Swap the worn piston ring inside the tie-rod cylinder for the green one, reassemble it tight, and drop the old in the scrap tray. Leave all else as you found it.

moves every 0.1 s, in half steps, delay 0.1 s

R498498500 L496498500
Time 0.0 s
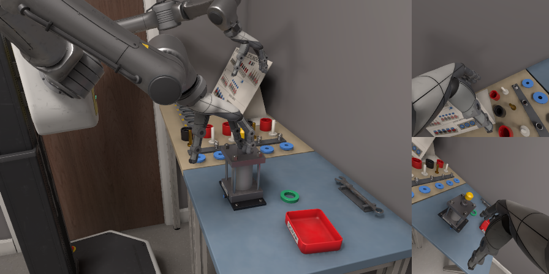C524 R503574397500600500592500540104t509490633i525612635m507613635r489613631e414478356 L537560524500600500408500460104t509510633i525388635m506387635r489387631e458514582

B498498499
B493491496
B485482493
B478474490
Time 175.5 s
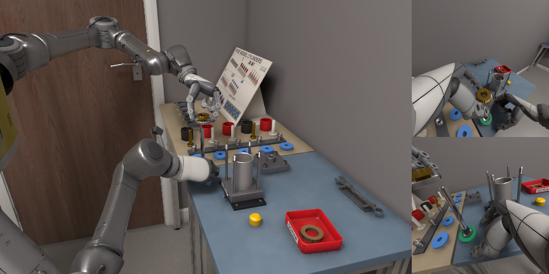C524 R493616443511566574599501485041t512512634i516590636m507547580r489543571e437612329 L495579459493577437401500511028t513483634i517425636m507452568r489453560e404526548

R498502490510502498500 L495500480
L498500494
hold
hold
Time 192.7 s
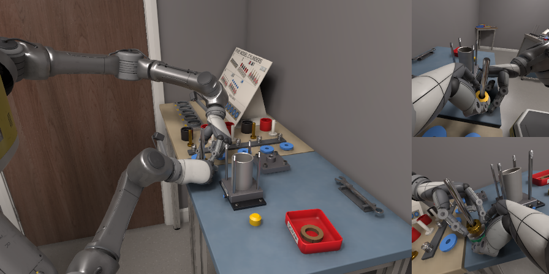C524 R494619452512559580599500484027t514520634i517577635m507548568r489547560e433617336 L494611453452579462439500579017t515473634i517428636m507451568r489454560e427552527

Rt502526494 Lt500500501i500499500
Rt502526494 L498496498500502500500t500501500
Rt502526494 Li500499500
Rt502526494 L498498500500486500500t500500499i500499500
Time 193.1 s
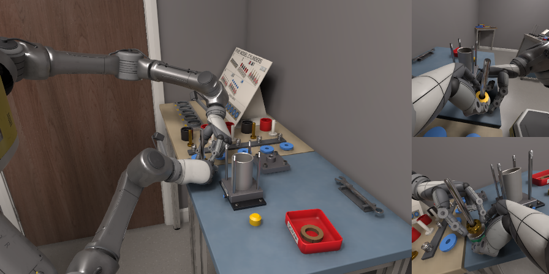C524 R494619452513559580599500485027t514520634i517577635m507548568r489547560e433617336 L494611453451579463440501580020t514475635i516426636m507451568r489454560e427552527

Rt502526494 L496500504502458500500t500500499
Rt502526494 L492500508502444500500t499504500i500495500m500500501
Rt502526494 L492498506500448500500t499505500i500494500m500501506r500502505e460462546
Rt502526494 L494498502498456498500t500503500m500502508r500501506e474450531
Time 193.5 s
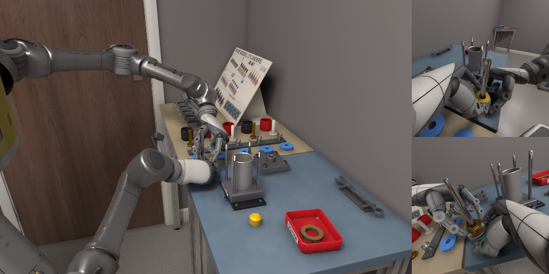C524 R494619452512559580599500485027t514520634i517577635m507548568r489547560e433617336 L494611453464579451419499559024t514477634i516424636m507451568r489454560e421549534

Rt502526494 L496500500500458498500m500502508r500501506
Rt502526494 L494500502500458500500t500498500m499500506r500501506e496422506
Rt502526494e500498500 L490500499498466500500m499500505e485480513
Rt502526494 L490498497498474500500r500501504e463562526
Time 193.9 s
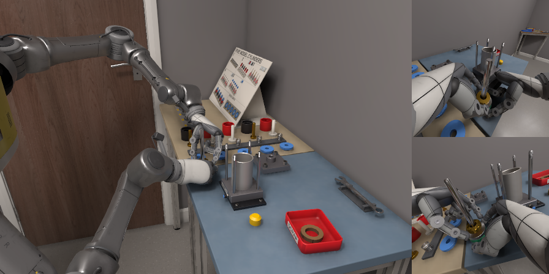C524 R494619452512559580599500485027t514520634i517577635m507548568r489547560e433617336 L494610454480579442405500532026t514479634i516420636m507453578r489456569e417534539

Rt502526494 L492500500500474498500m500500502
Rt502526494 L496500502500474498500
Rt502526494 L496500500498474498500
Rt502526494 L496500498498474498500
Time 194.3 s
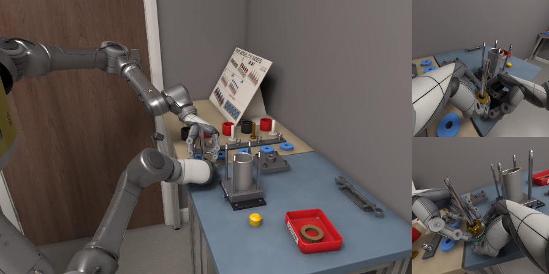C524 R494619452512559580599500485027t514520634i517577635m507548568r489547560e433616336 L494610453491579439401500514025t514478634i517420636m507453580r489456571e408548544

Rt502526494 L496502500500476500500
Rt502526494 L496500498500476500500
Rt502526494 L496500498500470500500
Rt502526494 L492502496500446500500
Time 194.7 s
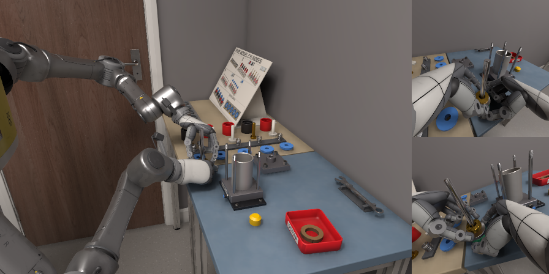C524 R494619452512559580599500485027t514520634i517577635m507548568r489547560e433616336 L493610454503579439400500495025t514478634i517420636m507453580r489456571e403561545

Rt502526494 L490502497500422500500e488612457
Rt502526494 L490500497500418498500e507600444
Rt502526494 L492496494502432498500t500498500i499503500
Rt502526494 L496498494502460500500t501495500i500506500
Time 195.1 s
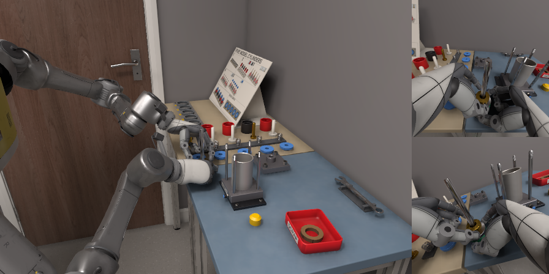C524 R494619452512559580599500485027t514520634i517577635m507548568r489547560e433617336 L493610454534578448416500446025t514478634i517420636m507453580r489456571e400581537

Rt502526494 L498502496502484500500t501495500i500507500
Rt502526494 Lt501495500i500507500
Rt502526494 Lt500500499i500507500
Rt502526494 L500498498500498500500t500499500i500503500
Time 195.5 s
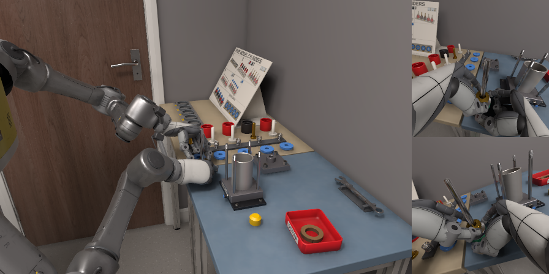C524 R494619452512559580599500485027t514520634i517577635m507548568r489547560e433617336 L493610454540579453424500436018t515474634i516426636m507453580r489456571e402587532

Rt502526494 L500498498500502500500t501494499i501507498m500500499r500500499
Rt502526494 L502500500500528500500t501488498i501510497m500500497r500500497
Rt502526494 L506500502500558500500t501485497i501514496m500500496e481438553
Rt502526494i503475493 L506500504500580502500t501486497r500500497
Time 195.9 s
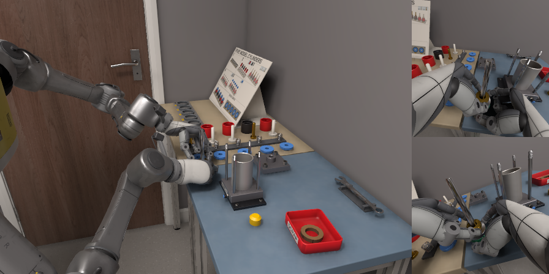C524 R494619452512559580599500485027t514520634i517577635m507548568r489547560e433617336 L493611453533579448415500447017t515473634i516428636m507453578r489456570e401585534

Rt502526494 L506500502500586502500t501485497i502513497m500500497r500500497
Rt502526494 L506498502498566500500t501486497m500500497r500500497
Rt502526494 L504498502498542498500t501487497m500500497r500500497e523420515
Rt502526494 L502498500500530498500t501487497m500500497r500499497
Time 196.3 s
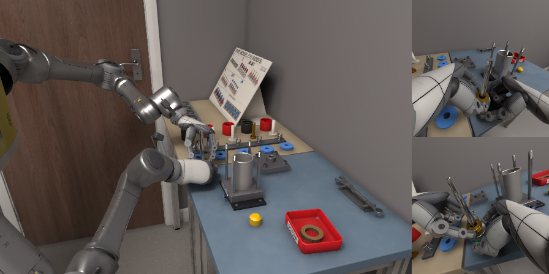C524 R494619452512559580599500485027t514520634i517577635m507548568r489547560e433616336 L494611453502579439400500496016t515473634i516428636m507453574r489456566e402565544

Rt502526494 L502498498500528500500t501486497m500500497r500499497
Rt502526494 L502498498500528502500t501486497m500500497r500499497
Rt502526494 L502498496500528500500t501487497i502514496m500500497r500499497
Rt502526494 L504500500502528500500t501487497m500499497e551412473
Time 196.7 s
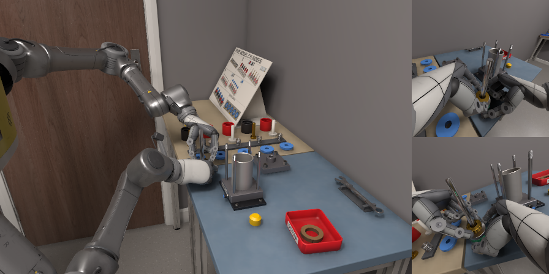C524 R494619452513559580599500485027t514520634i517577635m507548568r489547560e433616336 L494611453489579439402500518016t515473634i516428636m507453571r489455562e408549544

Rt502526494 L506500502502526500500t501487497r500499499
Rt502526494 L504498498502530500500t501486497
Rt502526494 L502498494502536500500t501486497i502512497m500499499
Rt502526494i503474492 L500498494502540502500t501485497
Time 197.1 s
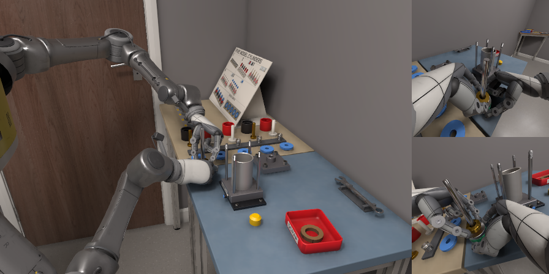C524 R494619452512559580599500485027t514520634i517577635m507548568r489547560e433616336 L494611454477579443408501538017t515474634i517429635m507452568r489454561e416537540

Rt502526494 L502498496500540502500t501486497
Rt502526494 L502498494500540500500t501486497
Rt502526494 L502498492500550500500t501486497
Rt502526494 L502498492500556500500t501490498i501509498e559528433
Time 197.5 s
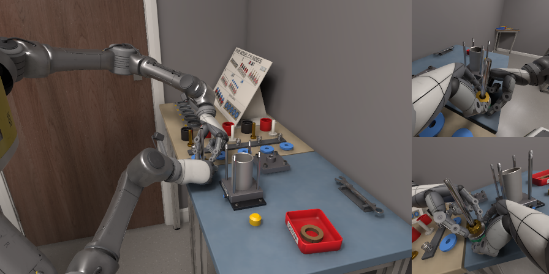C524 R494619452512559580599500485027t514520634i517577635m507548568r489547560e433616336 L494611453461579453423500564017t515473634i517429636m507451568r489454561e420548535

Rt502526494 L500498494500538500500t500497499i500503499e544516450
Rt502526494 Lt500501500i500499500
Rt502526494 L496498500500504502500
R498502500500500498500t502526494 L496498500500496502500i501499500
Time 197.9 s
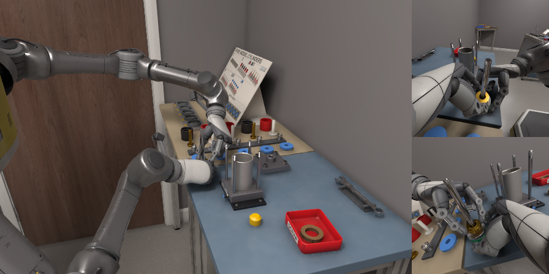C524 R494619452512559580599500485027t514520634i517577635m507548568r489547560e433617336 L494611453452579462439501579020t514475634i516427636m507451568r489454561e427552527

Rt502526494 L498500502502470500500t500501500
Rt502526494 L494500504502446500500t499503500i500497500
Rt502526494 L490498506500444500500t499505500i499493500m500501504r500501503
Rt502526494i502475493 L492498504498452498500t499504500i499494500m500501506r500502506e468456538
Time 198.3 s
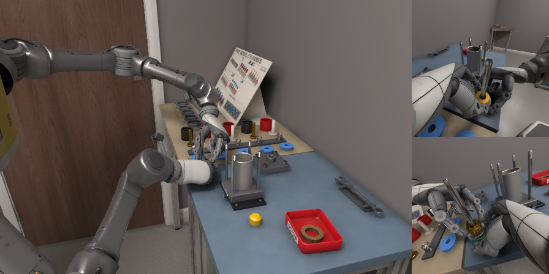C524 R494619452513558580599500485027t514520634i517577635m507548568r489547560e433617336 L494611453462579452421499561023t514477634i517425636m507451568r489454561e422549533

Rt502526494 L496500502500458498500t500501500m500500506r500503507
Rt502526494 L496500502500458498500t500499500m500500507r500501506
Rt502526494 L490500499498464500500t500498500m500500506r500500505e493448510
Rt502526494i503474493e498500502 L488496497498472500500m500501505r500500503e469536524
